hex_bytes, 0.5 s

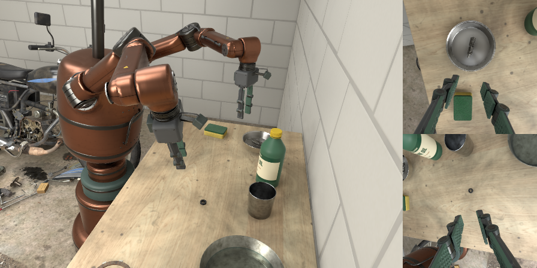R -41 478 675, 16 93 34, -3 34 -94, 31. L 201 555 1133, 4 100 -4, -61 0 -80, 50. Camera 713, 2 51 86, 100 -3 0

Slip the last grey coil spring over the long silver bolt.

done
